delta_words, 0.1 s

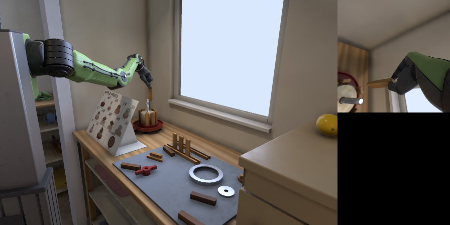R -124 251 1445, 46 89 3, 3 -5 100, 0, tips 16 35 124, 16 55 125, 7 45 62, -10 44 55. Camera 529, 0 28 96, 100 0 0

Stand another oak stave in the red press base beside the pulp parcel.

R left 22 away 11 ccw 1 open 1t502511497i502489496r500500500
